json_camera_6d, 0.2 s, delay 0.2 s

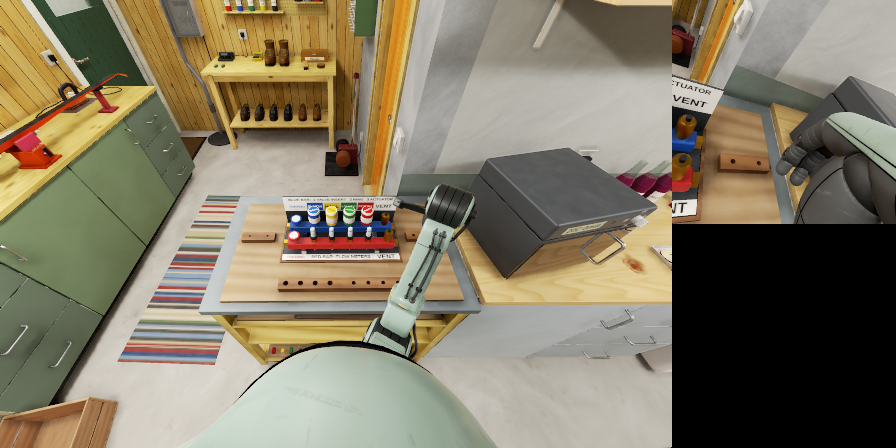R 269 26 710, 1 64 77, 57 -64 52, 70, tips 19 12 148, 31 100 150, 8 100 150, -13 49 80. Base. Head 7 49. Camera 1680, 0 -66 -75
{"arm": {"position": [0.269, 0.026, 0.710], "rotation": [-0.824, -0.427, 0.371, 0.566, -0.638, 0.522], "gripper": 0.070, "thumb": [0.019, 0.012, 0.148], "index": [0.031, 0.100, 0.150], "middle": [0.008, 0.100, 0.150], "ring": [-0.013, 0.049, 0.080]}, "base": [0.000, 0.000, 0.000], "head": [0.123, 0.855]}

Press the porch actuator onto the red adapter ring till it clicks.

{"done": true}
